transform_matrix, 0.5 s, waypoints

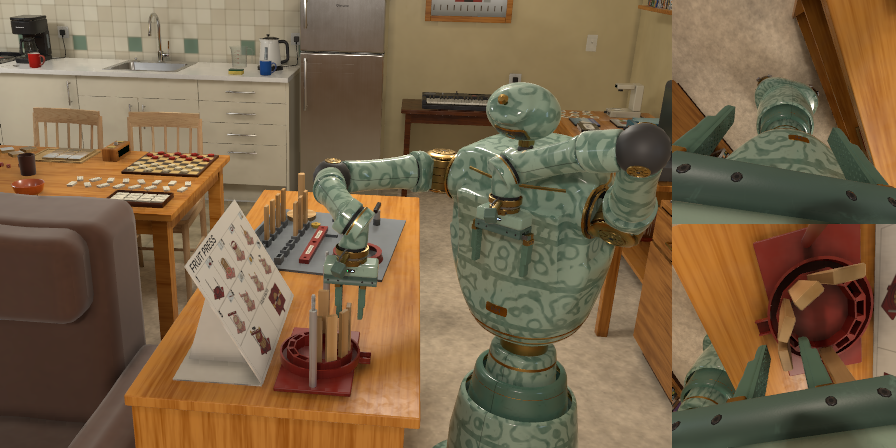R 556 -115 128, 1 0 -100, 63 -77 1, 34. L 288 73 226, 0 0 -100, 0 -100 0, 110. Base. Camera 1534 828 832, -66 -67 -35, -72 70 2
right matrix: 0.774 0.633 0.015 0.556 0.633 -0.774 -0.003 -0.115 0.010 0.012 -1.000 0.128; gripper: 0.034
left matrix: 1.000 0.002 -0.003 0.288 0.002 -1.000 0.002 0.073 -0.003 -0.002 -1.000 0.226; gripper: 0.110
base: 0.000 0.000 0.000

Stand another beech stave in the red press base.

right matrix: 0.774 0.633 0.015 0.550 0.633 -0.774 -0.002 -0.119 0.011 0.011 -1.000 0.174
left matrix: 1.000 0.002 -0.003 0.288 0.002 -1.000 0.002 0.072 -0.003 -0.002 -1.000 0.226
